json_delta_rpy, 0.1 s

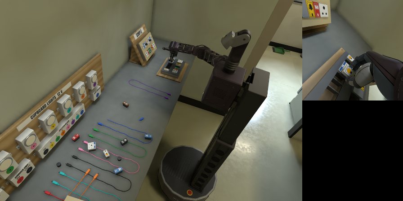R 539 -524 104, -1 0 -100, 14 -99 0, 17, tips 12 24 104, 20 54 105, 6 54 105, -9 36 47, -18 35 42. Base. Camera 70 938 1026, 28 -66 -70, -88 -47 10

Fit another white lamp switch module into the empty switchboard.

{"arm": {"position": {"x": 0.3, "y": 0.1, "z": -1.4}, "rotation": {"roll": 0.2, "pitch": 0.0, "yaw": -0.3}, "grip": 0.03}}
